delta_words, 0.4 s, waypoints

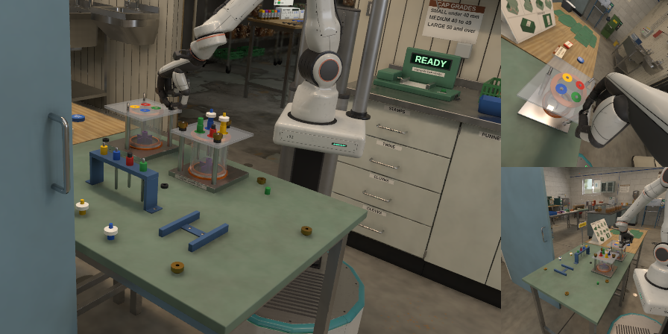R -211 464 1603, 0 100 1, -74 0 67, 4, tips 24 47 155, 25 83 157, 9 63 96, -14 59 85, -31 57 77. Base. Camera 611, 4 37 93, 99 -11 0

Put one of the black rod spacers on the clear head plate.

R up 1 tipaway 0 open 6t500495500i500506500m500500501r500500501l500500501 B500500500
